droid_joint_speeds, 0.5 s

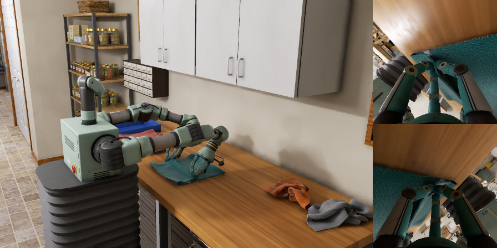R joints 97 6 -125 44 -90 135 -20, 507 -115 34, -63 0 -78, -78 0 63, 0, tips 0 -10 147, 5 3 147, -5 6 147. L joints 97 9 -125 47 -90 133 -19, 507 135 34, -63 -1 -78, 78 0 -63, 0, tips 0 9 147, 5 -5 147, -5 -5 147. Torso joints 391. Base. Camera -418 -1452 765, 53 80 -28, 84 -55 1

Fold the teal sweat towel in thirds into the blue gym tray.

[-0.01, -0.04, -0.04, -0.09, -0.01, 0.05, -0.08, 0.81, 0.000, 0.000, 0.000, 0.000, 0.000, 0.000, 0.000, 0.000, 0.000, -0.01, -0.04, -0.04, -0.08, -0.01, 0.06, -0.09, 0.83, 0.000, 0.000, 0.000, 0.000, 0.000, 0.000, 0.000, 0.000, 0.000, 0.000, 0.000, 0.000, 0.000]
